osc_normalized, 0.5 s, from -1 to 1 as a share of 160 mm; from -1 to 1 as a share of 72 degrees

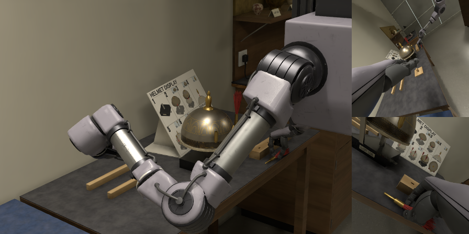R 450 -548 797, 11 4 -99, 99 -8 10, 11, tips 15 31 125, 21 56 126, 5 58 126, -11 40 66, -27 38 60. L 459 311 1045, 6 -18 -98, -25 95 -19, 42, tips 69 -88 86, 30 -140 101, 5 -149 106, -20 -141 101, -44 -119 89. Base. Camera -460 1214 1674, 59 -73 -34, -78 -62 -3

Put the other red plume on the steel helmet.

[-0.001, 0.000, 0.093, 0.000, 0.000, 0.000, 1.00, 0.015, 0.111, -0.044, -0.007, -0.061, -0.022, 0.000, -0.064, -0.023, 0.000, 0.000, -0.037, 0.000, 0.000, -0.022, 0.000, 0.000, 0.000, 0.000, 0.000, 0.000, 0.14, 0.000, 0.000, 0.000, 0.000, 0.000, 0.000, 0.000, 0.000, 0.000, 0.000, 0.000, 0.000, 0.000, 0.000, 0.000, 0.000, 0.000, 0.000]
